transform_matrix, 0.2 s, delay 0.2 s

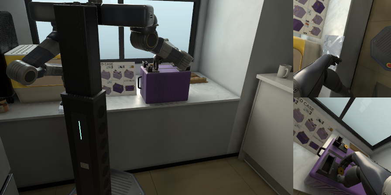R 642 -132 963, 1 0 -100, 90 44 1, 19, tips 14 30 124, 24 64 125, 6 64 125, -10 40 62, -21 40 56. L 127 306 812, -44 26 -86, -90 -4 44, 96, tips 15 12 123, 21 -106 124, 4 -106 125, -13 -107 122, -28 -104 102. Base. Camera -821 -504 1392, 87 26 -41, 30 -95 3
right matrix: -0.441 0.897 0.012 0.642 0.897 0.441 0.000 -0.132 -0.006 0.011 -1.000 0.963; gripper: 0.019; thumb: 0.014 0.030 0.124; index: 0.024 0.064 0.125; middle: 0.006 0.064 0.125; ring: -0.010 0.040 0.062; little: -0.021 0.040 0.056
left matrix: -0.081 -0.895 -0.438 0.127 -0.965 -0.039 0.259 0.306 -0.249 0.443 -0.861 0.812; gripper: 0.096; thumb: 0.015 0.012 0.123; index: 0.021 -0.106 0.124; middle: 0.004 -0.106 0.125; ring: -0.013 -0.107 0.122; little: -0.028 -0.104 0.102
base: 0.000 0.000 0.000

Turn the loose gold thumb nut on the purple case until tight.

right matrix: 0.134 0.991 0.008 0.643 0.991 -0.134 -0.006 -0.130 -0.005 0.009 -1.000 0.962; gripper: 0.004; thumb: 0.018 0.051 0.117; index: 0.022 0.053 0.121; middle: 0.006 0.054 0.121; ring: -0.010 0.041 0.058; little: -0.021 0.040 0.053
left matrix: -0.081 -0.895 -0.439 0.128 -0.965 -0.040 0.259 0.306 -0.249 0.444 -0.861 0.812
